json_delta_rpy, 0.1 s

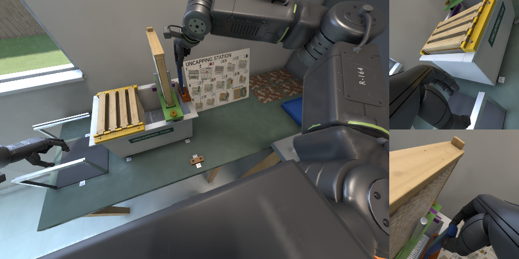R 583 -122 369, 0 18 -98, 100 0 0, 11, tips 13 23 105, 14 54 106, 6 38 53, -8 36 47, -18 35 43. L 424 362 227, 0 0 -100, -82 57 0, 42, tips 13 -12 104, 20 -67 106, 5 -67 105, -8 -33 56, -18 -33 50. Base. Head -19 57. Camera 119 -22 647, 51 -18 -84, -33 -94 0

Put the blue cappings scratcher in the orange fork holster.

{"right": {"grip": 0.14, "thumb": {"thumb_x": -0.2, "thumb_y": -9.3, "thumb_z": 2.4}, "index": {"index_x": -0.7, "index_y": 9.1, "index_z": 2.5}}, "left": {"grip": 0.53}}
